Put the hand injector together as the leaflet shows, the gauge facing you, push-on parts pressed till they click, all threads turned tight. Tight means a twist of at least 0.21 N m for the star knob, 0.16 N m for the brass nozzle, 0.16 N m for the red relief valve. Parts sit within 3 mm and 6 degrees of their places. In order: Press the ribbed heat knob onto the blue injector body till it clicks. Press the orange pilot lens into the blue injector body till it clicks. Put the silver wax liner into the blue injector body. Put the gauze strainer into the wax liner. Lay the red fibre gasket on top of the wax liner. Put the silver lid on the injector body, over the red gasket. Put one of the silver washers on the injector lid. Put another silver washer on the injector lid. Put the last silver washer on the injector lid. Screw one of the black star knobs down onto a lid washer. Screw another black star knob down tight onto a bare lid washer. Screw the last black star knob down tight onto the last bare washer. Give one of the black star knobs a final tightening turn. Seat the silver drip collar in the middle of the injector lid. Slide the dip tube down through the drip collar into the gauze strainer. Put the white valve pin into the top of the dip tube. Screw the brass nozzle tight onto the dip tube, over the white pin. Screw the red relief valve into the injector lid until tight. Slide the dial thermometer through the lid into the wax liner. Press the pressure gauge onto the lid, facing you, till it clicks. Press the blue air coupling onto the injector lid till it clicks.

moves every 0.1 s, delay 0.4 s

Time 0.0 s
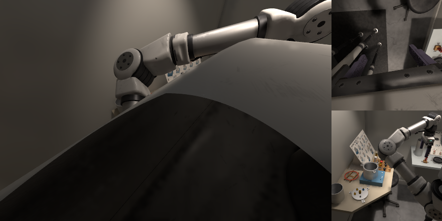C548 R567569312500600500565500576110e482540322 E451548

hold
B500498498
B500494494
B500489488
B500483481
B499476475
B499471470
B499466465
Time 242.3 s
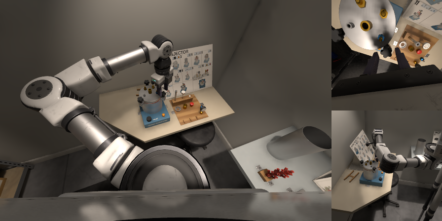C555 R499612355500600500559500581042e430556297 E499555

hold
R500500500500500500460
R501500499500500500460
R501500499500500500460
hold
R501500501500500500469
hold
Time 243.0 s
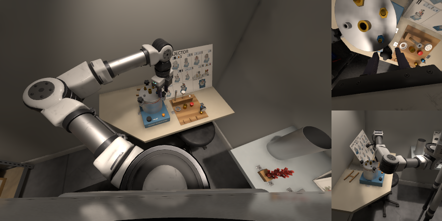C555 R499612355500600500559500581042e430557297 E499555

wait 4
R501500501500507500500
R501500501500514500500
R501500501500517499500
R501500501500517499500
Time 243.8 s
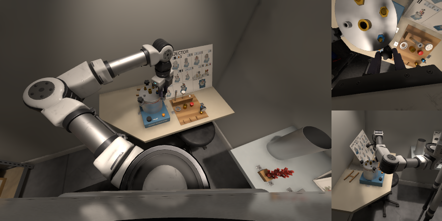C555 R500612354500600500559500581030e430557297 E499555

R501499501500511500500
hold
hold
R501499501500506500500
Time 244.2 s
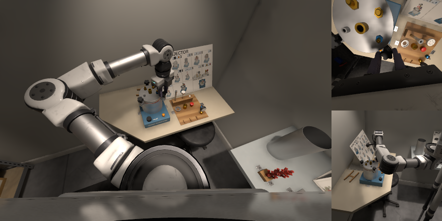C555 R500612354500600500574500568030e430558297 E499555

R501499500500512500500
R502499500500515500500
R502499500500515500500
R502499500500515500500
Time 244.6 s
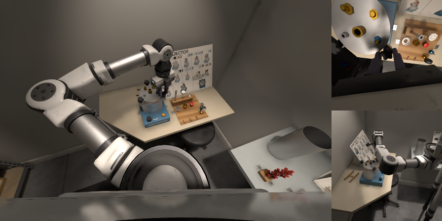C555 R500612354500600500578500563030e430559297 E499555

R502499500500515500500
R502499500500510500500
hold
hold
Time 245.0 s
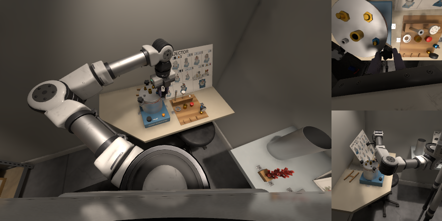C555 R500612354500600500587500549030e430560298 E499555

R500500500500500500500
hold
hold
hold
